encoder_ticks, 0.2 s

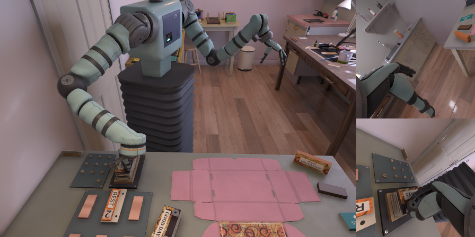R joints -28 63 3 94 125 -124 -110, 100 -516 899, 0 0 -100, -81 59 0, 15, tips 14 25 104, 20 53 105, 6 53 105. L joints 37 -1 6 104 41 -128 49, 526 183 1116, 0 0 -100, -100 0 0, 81, tips 13 10 103, 18 -89 104, 3 -90 105. Torso joints 402. Base. Camera 527 -976 1519, -34 75 -57, 92 40 -3
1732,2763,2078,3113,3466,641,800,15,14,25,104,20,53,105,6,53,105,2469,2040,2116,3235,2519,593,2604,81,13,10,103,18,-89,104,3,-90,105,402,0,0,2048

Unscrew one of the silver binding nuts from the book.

1748,2770,2027,3192,3368,566,679,0,14,37,100,19,47,103,5,47,102,2469,2040,2116,3236,2519,593,2604,81,13,10,103,18,-89,104,3,-90,105,402,0,0,2048
